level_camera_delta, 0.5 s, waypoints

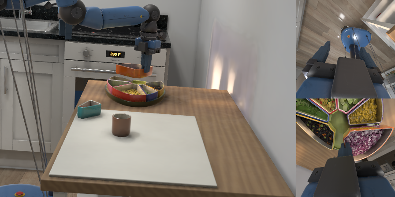R 22 417 1959, -1 100 0, -85 -1 52, 3. L -355 349 2261, 0 100 0, 43 0 -90, 94. Base. Camera 505, 2 27 96, 100 -8 0

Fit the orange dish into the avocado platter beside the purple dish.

R500510503500500500497 L500500500 B500500500
